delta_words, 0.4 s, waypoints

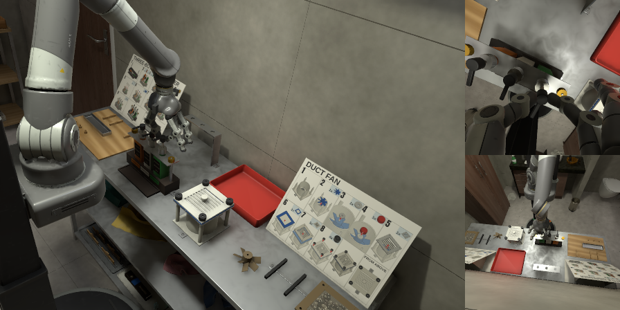R -162 746 1144, 0 100 1, 93 1 -38, 15, tips 0 -21 175, 30 94 177, 0 17 177, -30 99 175. Base. Camera 978, 7 57 82, 99 -13 0

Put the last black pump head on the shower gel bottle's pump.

R down 6 near 1 tipaway 0 close 14t500512495i500500500m500480492 B500500500
